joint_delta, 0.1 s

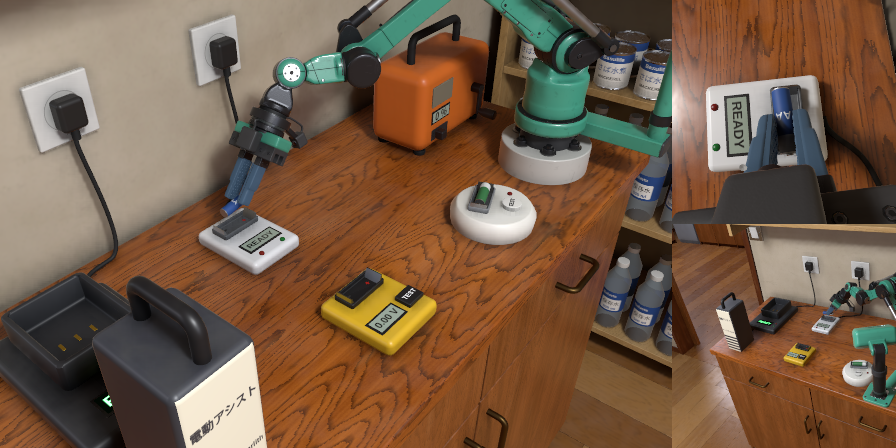R joints 35 52 125 25 59 -46, 457 -243 73, 63 0 -78, 6 -100 5, 13. Camera 952 360 565, -62 -53 -58, -64 77 -2

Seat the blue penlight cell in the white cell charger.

R508520548549465505487
